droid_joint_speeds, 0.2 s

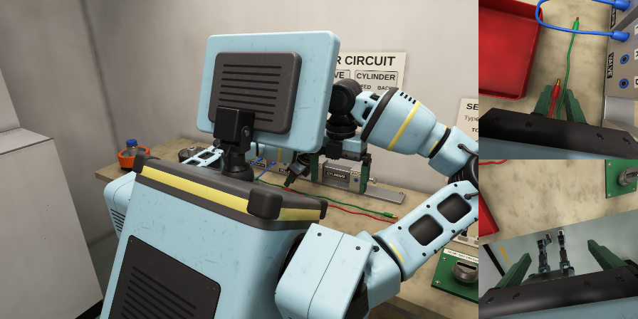R joints 141 34 -65 117 126 -112 95, 339 -137 265, 0 0 -100, 0 -100 0, 110. L joints 123 8 -95 55 73 -109 132, 640 172 47, 1 50 -87, 100 -2 0, 27. Torso joints 370. Base. Camera -347 -403 647, 71 59 -40, 61 -79 -7

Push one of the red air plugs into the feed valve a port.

[0.00, 0.01, 0.01, 0.00, 0.00, -0.01, -0.01, 0.00, 0.03, 0.15, -0.10, 0.36, 0.06, 0.08, 0.04, 0.81, -0.003, 0.000, 0.000, 0.00]
